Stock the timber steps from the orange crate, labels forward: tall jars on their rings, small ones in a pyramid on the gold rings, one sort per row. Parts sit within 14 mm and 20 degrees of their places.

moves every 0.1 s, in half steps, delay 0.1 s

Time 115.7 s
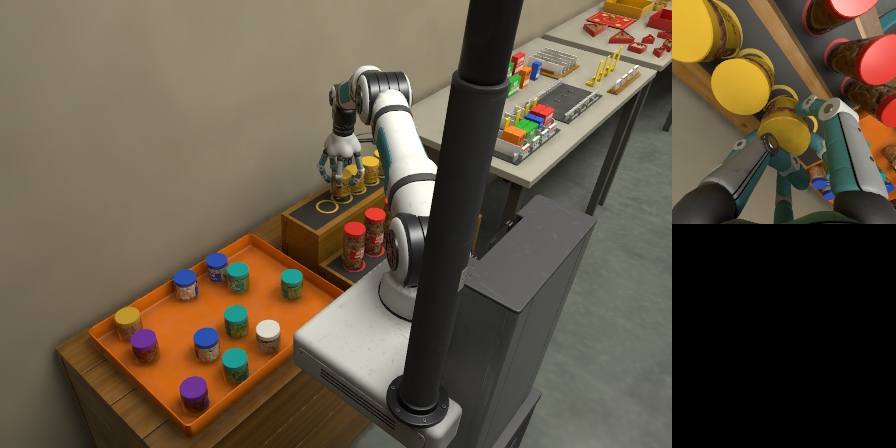C537 R509727604500600500432500426049t500528600i534489648m521528646r479528647l467488648e526621513

hold
hold
hold
hold
R504510502
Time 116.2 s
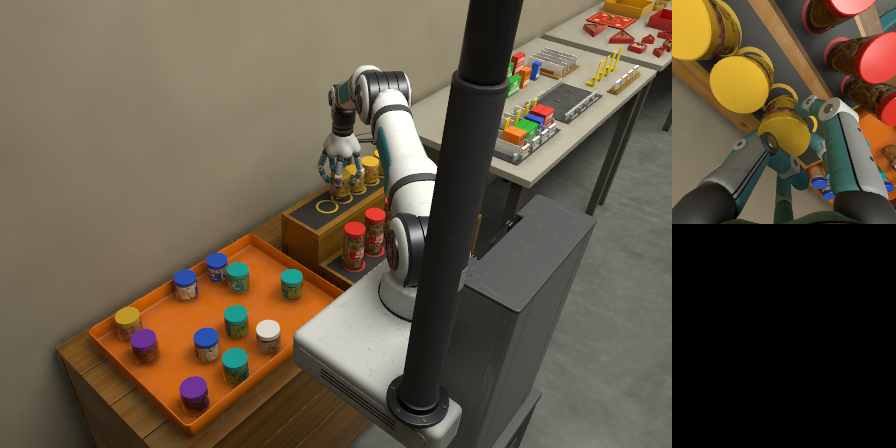C537 R508727604500600500432500426049t500528600i534489648m521528646r479528647l467488648e526621513

R508522507
R507522505
R503512501
hold
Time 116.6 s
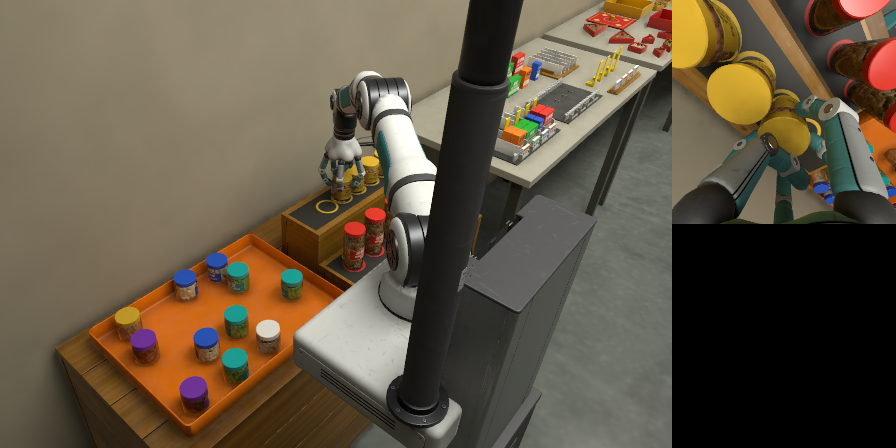C537 R510731606500600500432500426049t500528600i534489648m521528646r479528647l467488648e527625515

hold
hold
hold
Ri511496500m507510500r493509500l489496500
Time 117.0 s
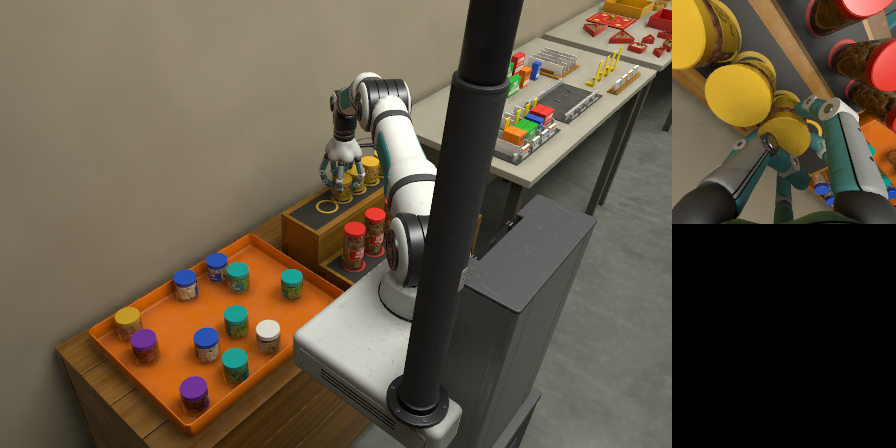C537 R510732606500600500432500426049t500528600i534489648m521528646r479528647l467488648e527626515

Rm506509499r494508499
Ri510497499m506509499l490497499
R501498497i508498499m504506500r495507499l491498499
Ri502500499m501501500r498503500l498501499
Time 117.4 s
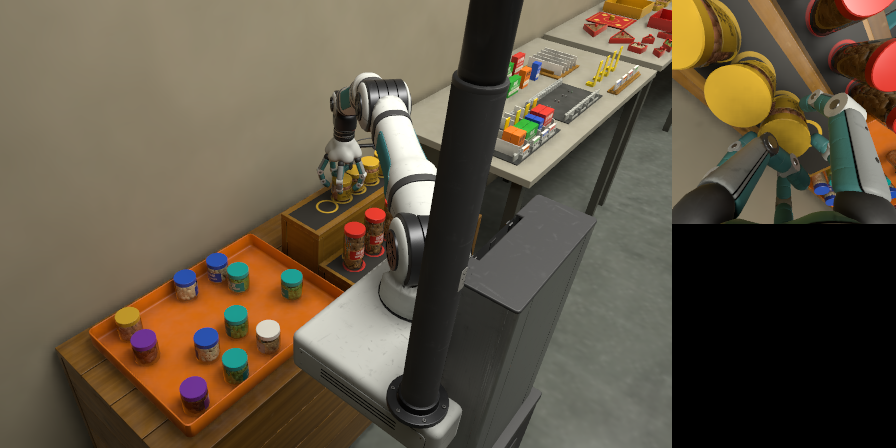C537 R510732606500600500432500426061t500528600i542486648m526536646r474534646l459485648e527626515

R499498498i499500500m500499501r500501501l500501500
Ri498501500
Rm499499501l502501500
Rl501501500
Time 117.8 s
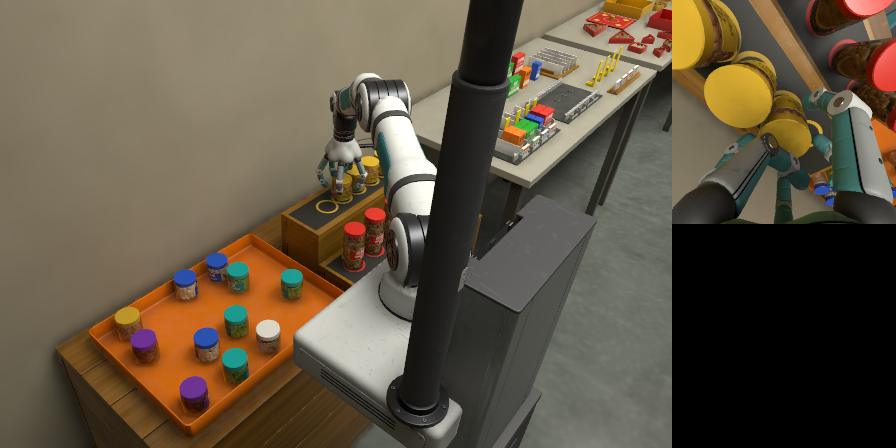C537 R509732606500600500432500426063t500528600i543486647m527537646r473537647l457485647e527626515

Ri499500499
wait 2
R501474497500504500500
R497454495500508500500
R483450482501516502500
